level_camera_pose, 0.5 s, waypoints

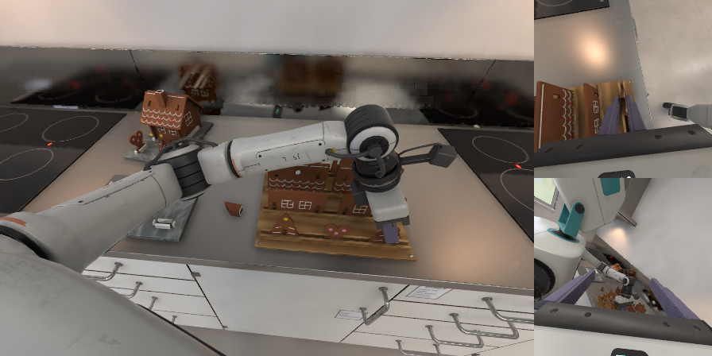R 286 41 -36, -68 7 73, 67 -35 66, 128. L 254 402 249, 44 90 -5, -9 -1 -100, 17. Base. Head 25 44. Camera 454, 0 70 71, 100 0 0
R571510241432507573567465566128 L564601312544590495491499400017 B500500500 E500500

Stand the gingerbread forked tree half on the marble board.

L564601312545589496492499400007
